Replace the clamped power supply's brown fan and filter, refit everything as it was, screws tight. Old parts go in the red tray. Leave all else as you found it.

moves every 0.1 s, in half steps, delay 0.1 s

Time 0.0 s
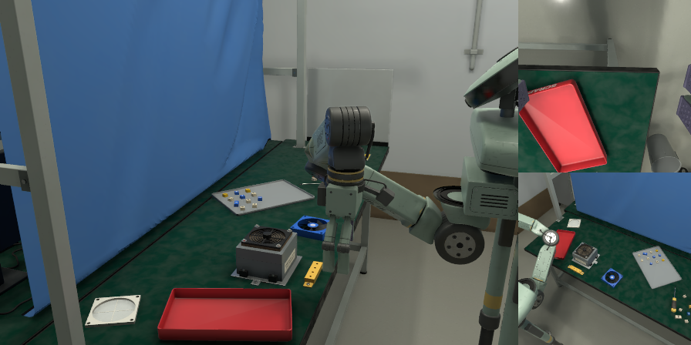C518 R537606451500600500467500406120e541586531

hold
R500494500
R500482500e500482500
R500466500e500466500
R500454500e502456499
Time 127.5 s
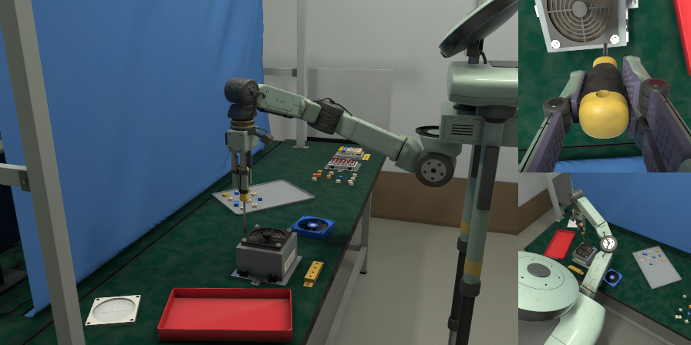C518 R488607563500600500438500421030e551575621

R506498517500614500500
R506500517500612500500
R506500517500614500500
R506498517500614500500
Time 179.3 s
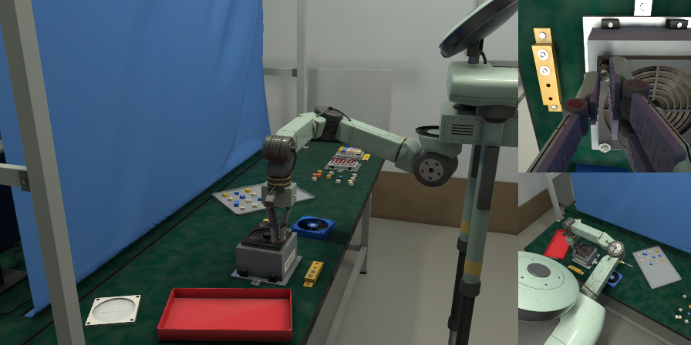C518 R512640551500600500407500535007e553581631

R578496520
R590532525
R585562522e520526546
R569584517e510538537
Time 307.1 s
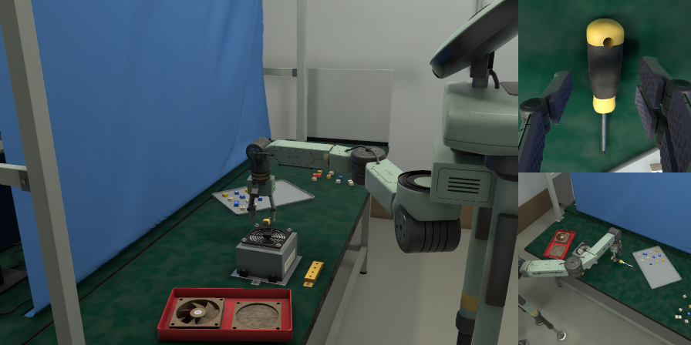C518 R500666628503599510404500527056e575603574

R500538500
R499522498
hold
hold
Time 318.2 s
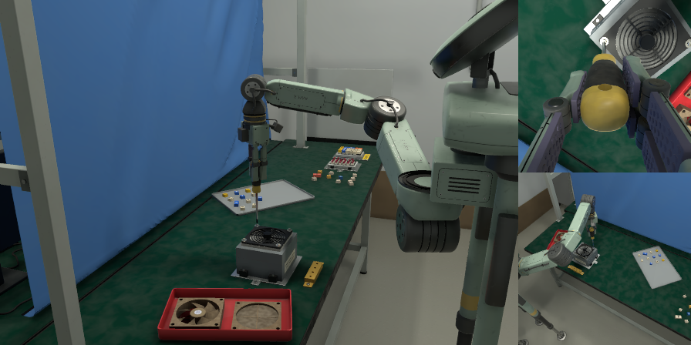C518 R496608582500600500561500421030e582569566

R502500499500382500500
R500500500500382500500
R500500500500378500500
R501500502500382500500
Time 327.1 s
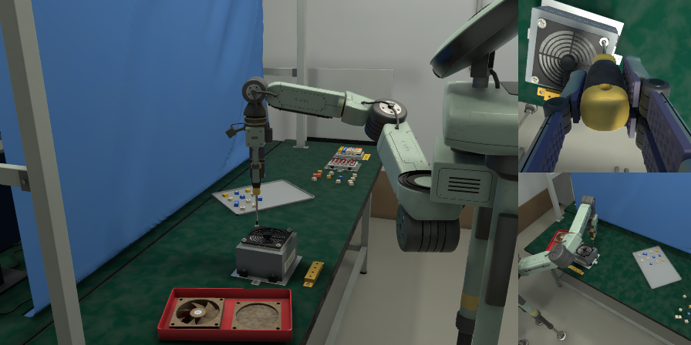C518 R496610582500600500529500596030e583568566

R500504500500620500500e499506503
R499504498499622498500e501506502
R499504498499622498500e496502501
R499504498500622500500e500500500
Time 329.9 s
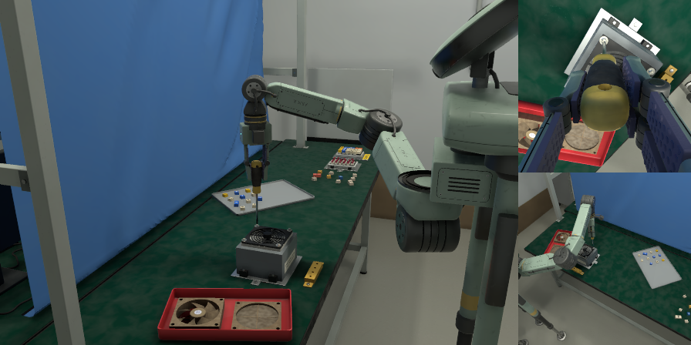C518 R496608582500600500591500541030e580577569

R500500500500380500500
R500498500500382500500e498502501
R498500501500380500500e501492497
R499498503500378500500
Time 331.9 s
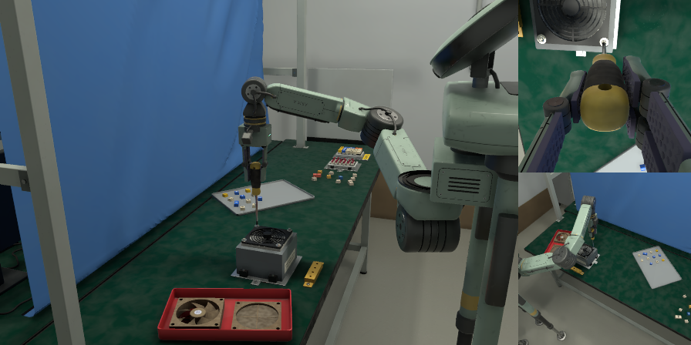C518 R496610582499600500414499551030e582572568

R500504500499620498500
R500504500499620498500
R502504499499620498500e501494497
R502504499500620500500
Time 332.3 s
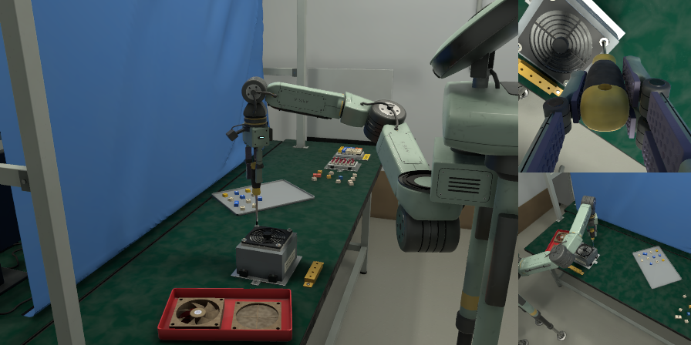C518 R496610582500600500486500599030e583568566

R502504499500618500500e500500500
R500504500499618498500e500504500
R499504498499620498500e495508504
R499504498499618498500e498502501
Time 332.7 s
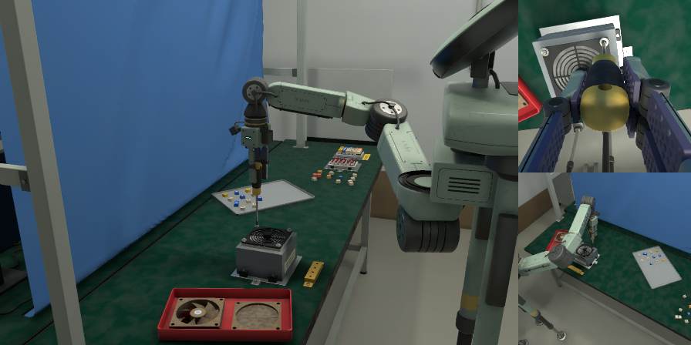C518 R496610582500600500568500574030e583568566

R499504498500618500500e500500500
R500502500498622501500e498502501
R500504500497620499500
R500504500497622499500e499494496
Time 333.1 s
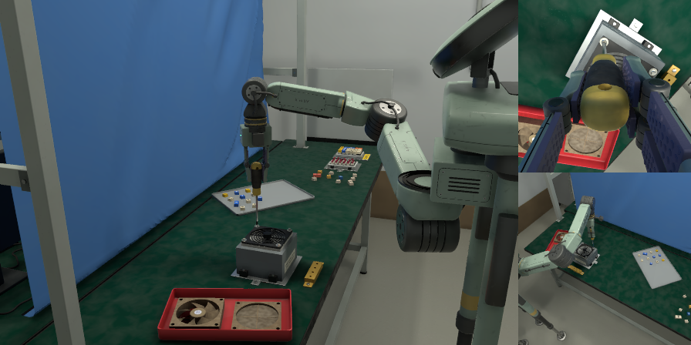C518 R496610582500600500600500494030e583567565

R499504498499618498500e497510505
R497502499499618498500
R498504501497622499500e497486492
R500504500498614501500
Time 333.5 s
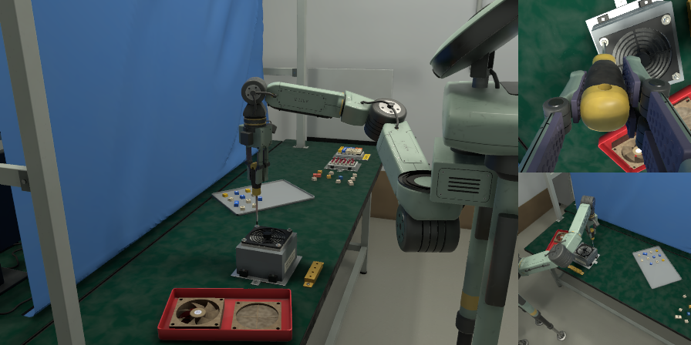C518 R496610581500600500558500419030e583566565

R500504500500570500500
hold
hold
hold
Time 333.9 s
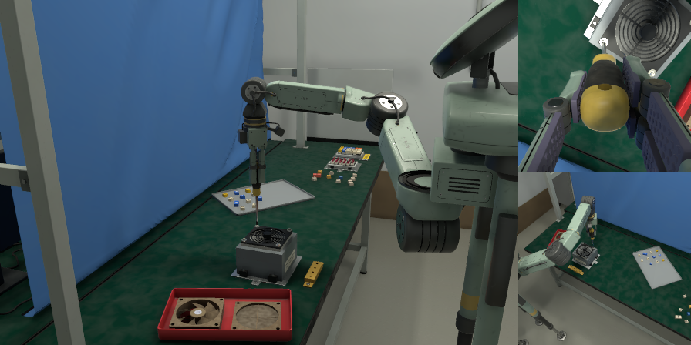C518 R496610582500600500519500402030e583564563

R500496500e497510505
R500490500499492498500e495520510
R500490500499450498500e493534517
R502496499500406500500
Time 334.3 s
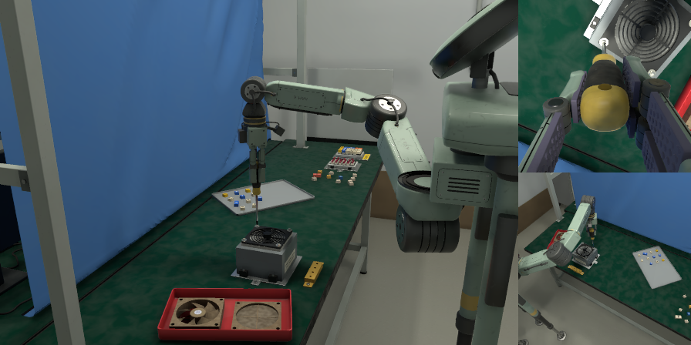C518 R496609582501600500526500403030e582568565

R502500499500386500500
R502500499500380500500e499518509
R500500500500380500500
R500500500500382500500
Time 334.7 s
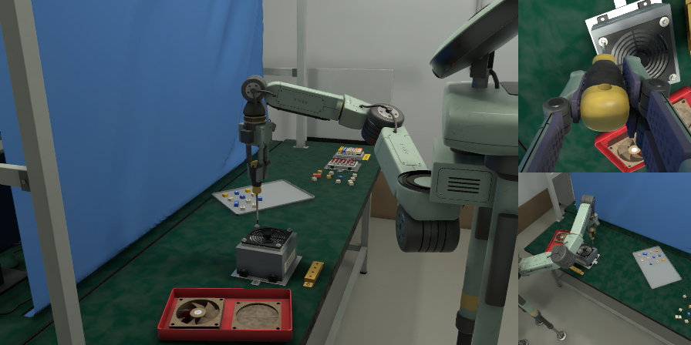C518 R496609582500600500589500455030e582573568

R500500500500382500500
R500500500500380500500
R501498502500378500500
R501500502500382500500e497508503
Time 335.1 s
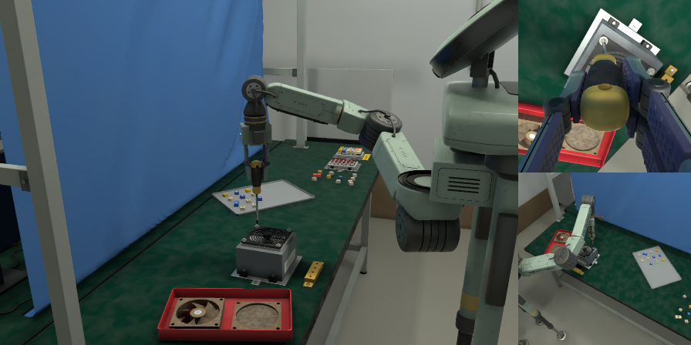C518 R496609582500600500591500541030e580578570

R501500502500380500500e503490497
R500500500500378500500e505492496
R500498500500378500500
R498500501500380500500e498502501
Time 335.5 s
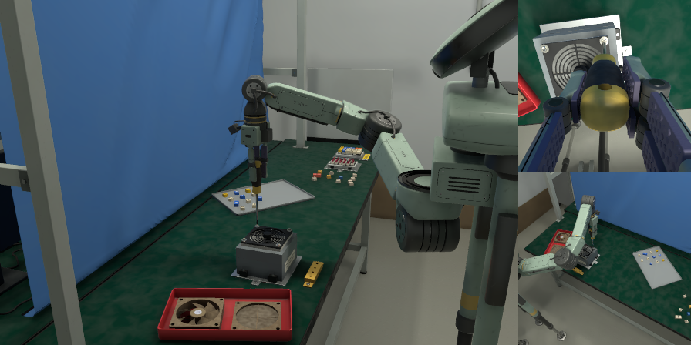C518 R496609582500600500526500597030e580577570

R499500503500380500500e501494497
R501498502500378500500
R500498500500380500500e502500499
R498500501500382500500e499494498
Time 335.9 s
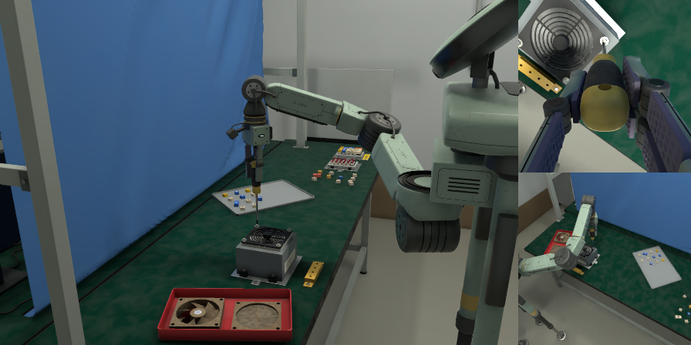C518 R496609582500600500441500581030e580577569

R498498501500378500500
R499500498500380500500e497496499
R499500498500382500500
R499500498500390500500e501508502
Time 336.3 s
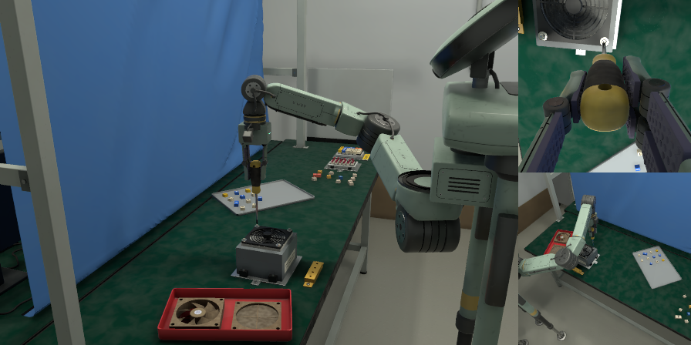C518 R496609582500600500400500505030e580577569

R500506500500430500500
R500512500500482500500
R500508500500544500500
R500504500500592500500
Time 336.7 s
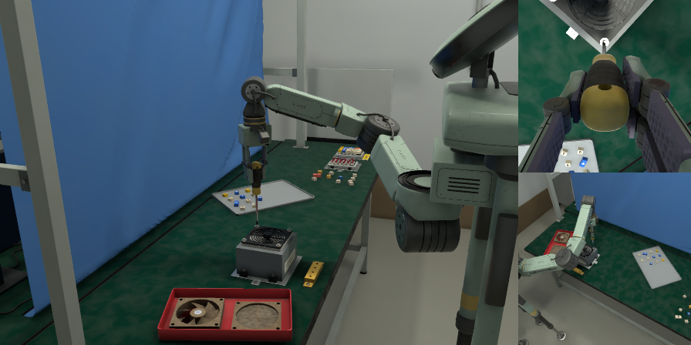C518 R496610582500600500405500470030e580578570

R501502502500612500500
R501502502500618500500
R503502501500618500500
R502502499500616500500e504486494
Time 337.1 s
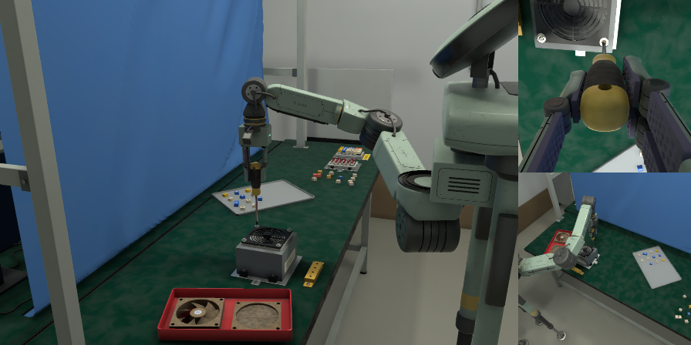C518 R496610582500600500413500550030e582573568

R500504500499598498500
R500504500499584498500
R502504499499578498500
R502504499500576500500
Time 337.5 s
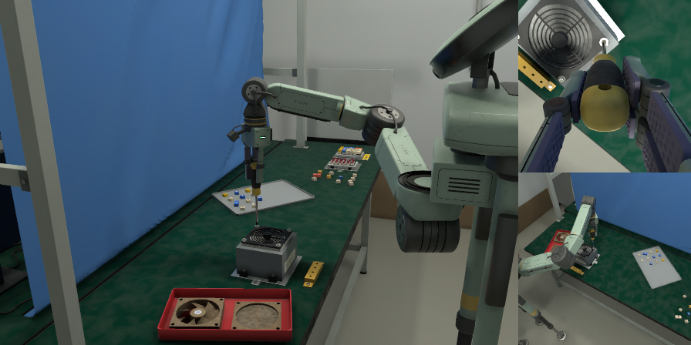C518 R496610582499600500466500594030e583571567

R502504499499574498500
R500504500499572498500
R500504500499572498500e497504503
R500504500499574498500
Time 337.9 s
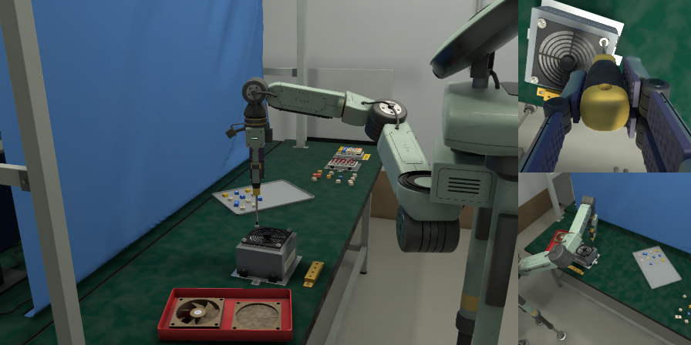C518 R496610582499600500520500598030e583568566

R500504500499574498500
R502504499500574500500e498502501
R502504499500574500500e500514506
R500504500497574499500
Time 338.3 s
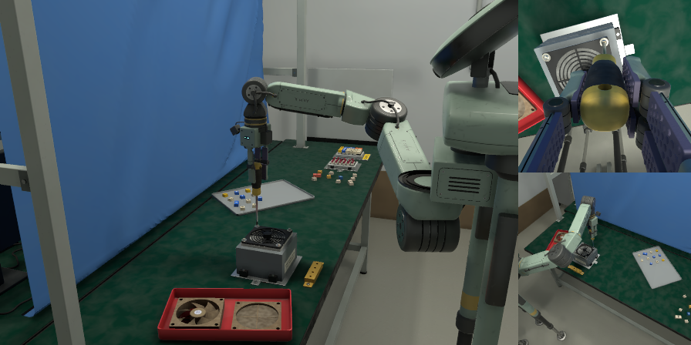C518 R496610582499600501568500573030e583569566

R500504500497576499500
R499504498499572498500e497508503
R500500500500480500500e499506503
hold
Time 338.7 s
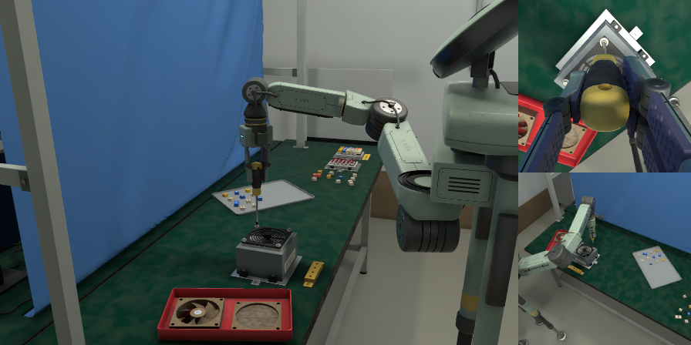C518 R496610582500600501593500536030e583568566

hold
hold
hold
R499502498500516500500
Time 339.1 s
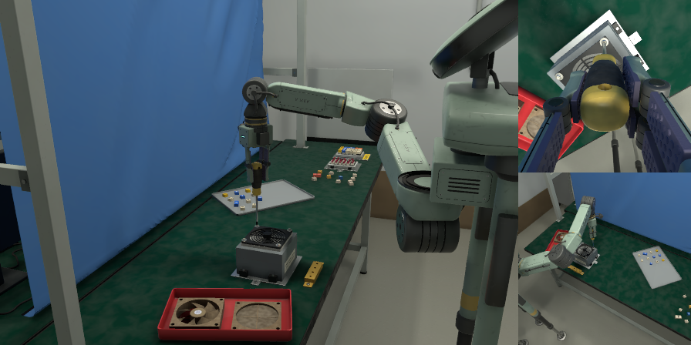C518 R496610582499600500585500553030e583568566

R499504498500530500500
R499504498499536498500e497506503
R498504501499534498500e494518508
R500504500497522499500
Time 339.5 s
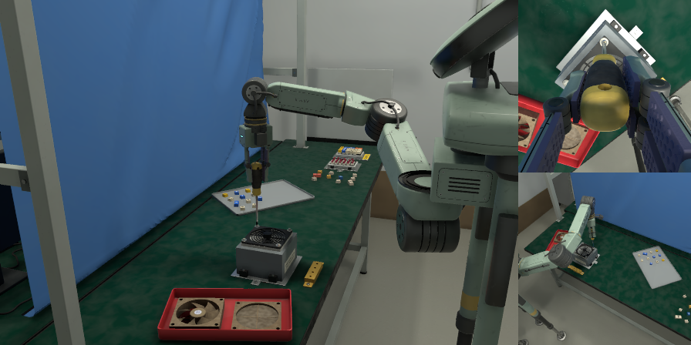C518 R496610581500600501595500532030e583569566

hold
hold
hold
R500504500499510498500
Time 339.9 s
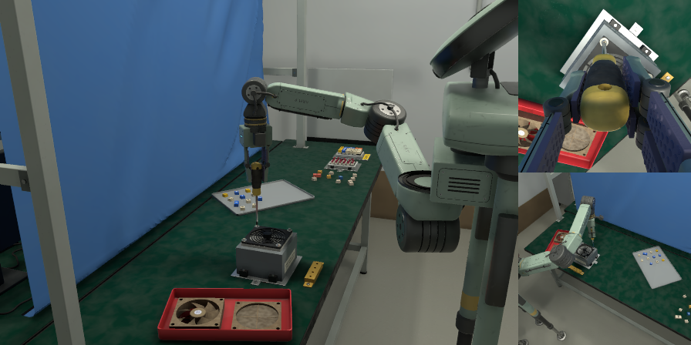C518 R496610582500600501596500529030e583569566

R500504500497516499500
R500504500497516499500
R500504500498516501500
R502504499500518500500
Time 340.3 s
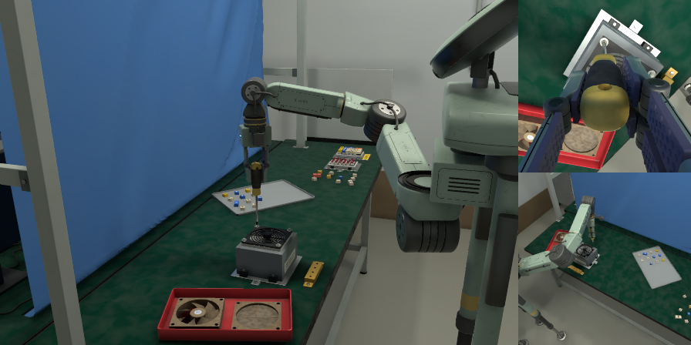C518 R496610582500600501598500519030e583568566

R500504500497518499500
R500504500497518499500
R500504500497516499500
R501504497500516500500
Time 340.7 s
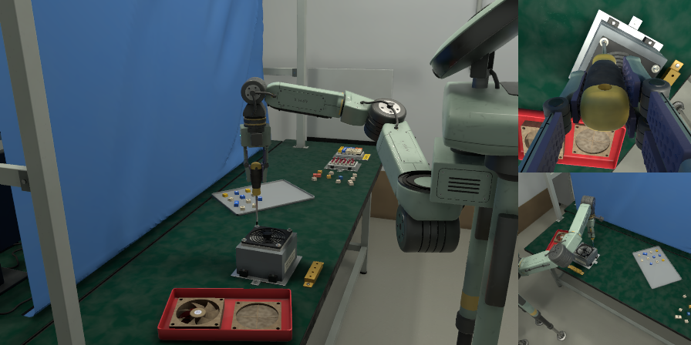C518 R496610582500600500600500508030e583568565

R499504498500518500500
R500504500497514499500
R500504500497510499500
hold
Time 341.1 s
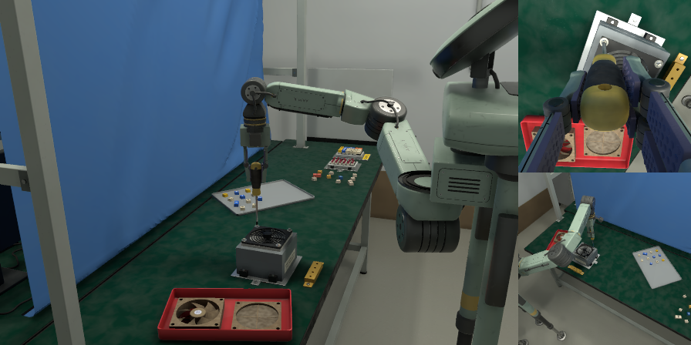C518 R496610581500600501600500499030e583567565

R502504499498508501500
hold
R500504500497508499500
R500504500497508499500
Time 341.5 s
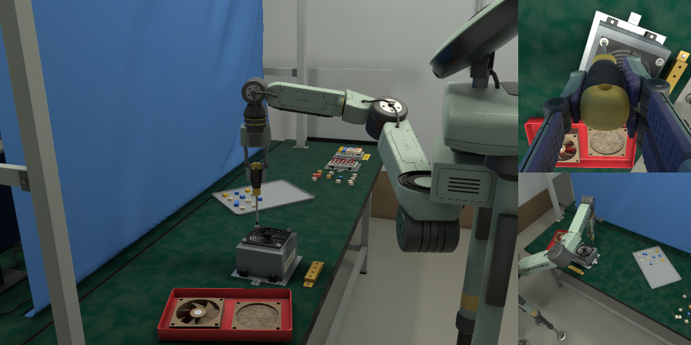C518 R496610581500600501600500496030e583567565

R500504500497508499500
R500504500497508499500
R500504500497508499500
R500504500498508501500
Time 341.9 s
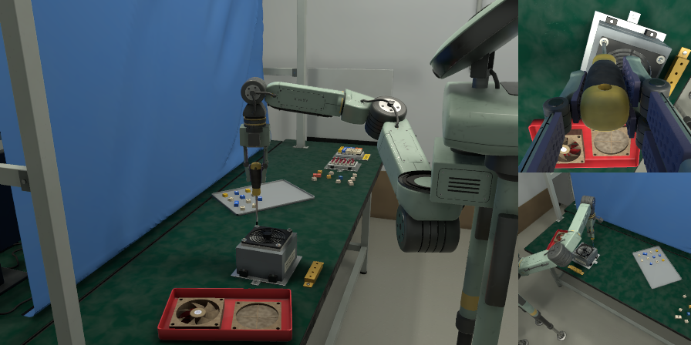C518 R496610582500600501600500492030e583566565

R502504499498508501500
hold
R500504500497508499500e499508504
R500504500497508499500
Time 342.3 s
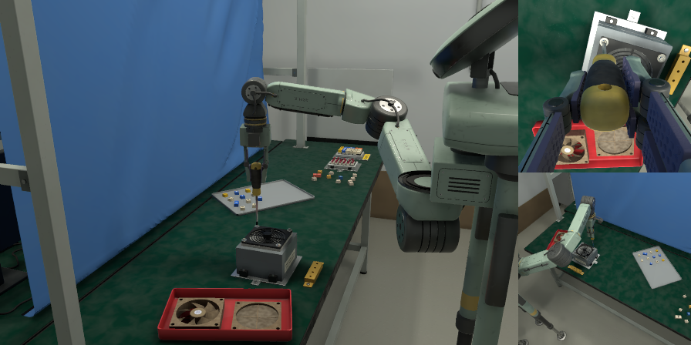C518 R496610582500600501599500489030e583567565

R500504500497508499500
R500504500498508501500e499510504
R500504500498508501500e497510505
R500504500497508499500e501510504
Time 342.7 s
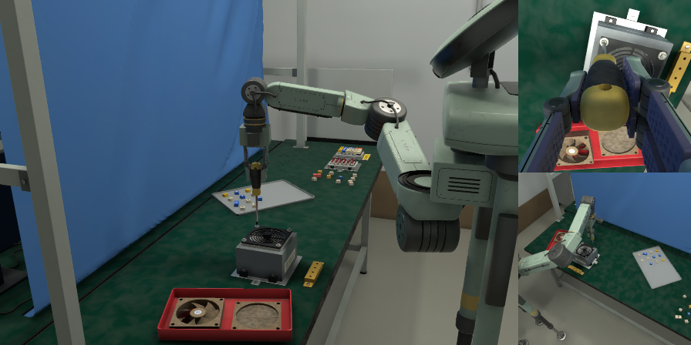C518 R496610582500600500599500485030e583568566

R499504498499508498500
R499504498500508500500
R502504499498508501500e501508504
R501504502498508501500e500512506
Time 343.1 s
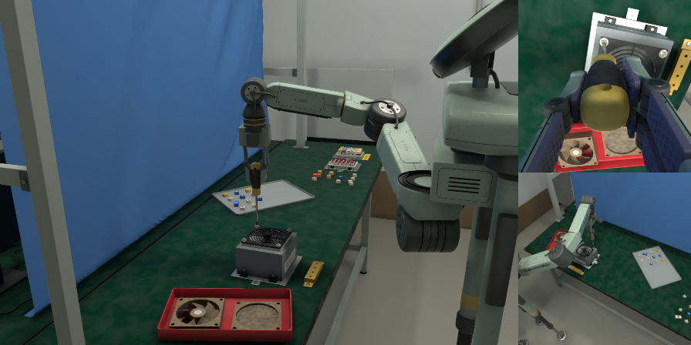C518 R496610581500600501598500481030e583568566

R500504500497508499500e499510504
R500504500497510499500
hold
R500504500498508501500
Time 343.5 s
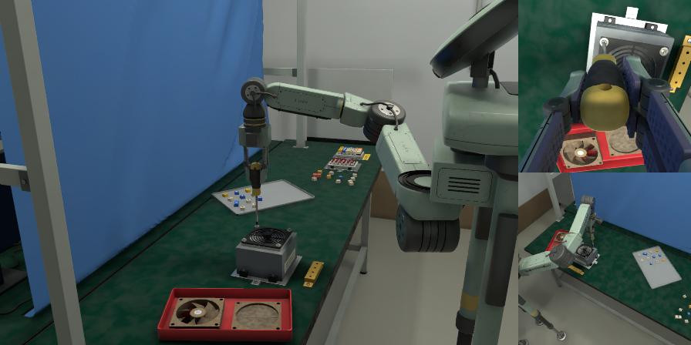C518 R496610581500600501598500478030e582569566

R500504500498508501500
R500504500498508501500
R500504500497510499500
hold
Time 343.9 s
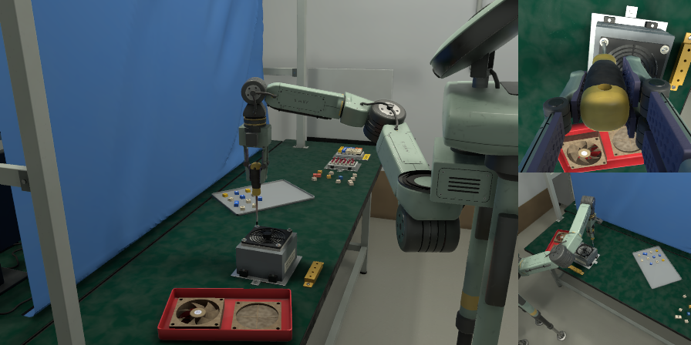C518 R496610581500600501597500474030e582569566

R500504500498508501500
R502504499498510501500
hold
R500500500500500500500
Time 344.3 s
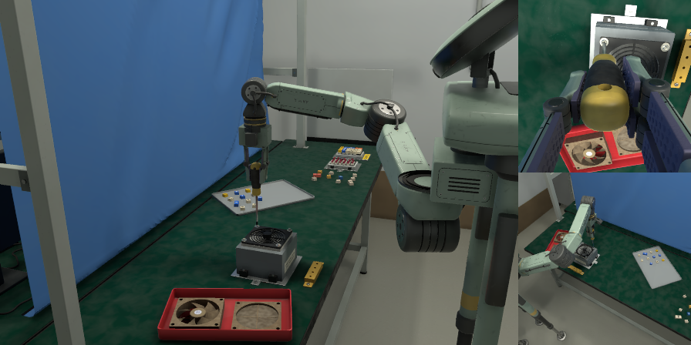C518 R496610581500600501596500471030e583569566

hold
hold
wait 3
R500494500
R500488500498496501500
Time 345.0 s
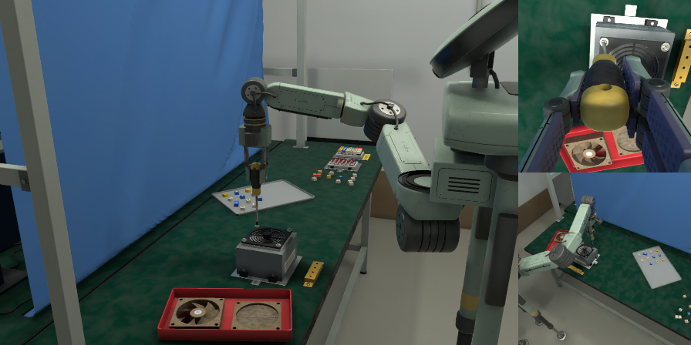C518 R496610581500600501596500471030e583568566

R499482496498476501500
R495482491500448500500
R493488485500418500500
R492496482500396500500
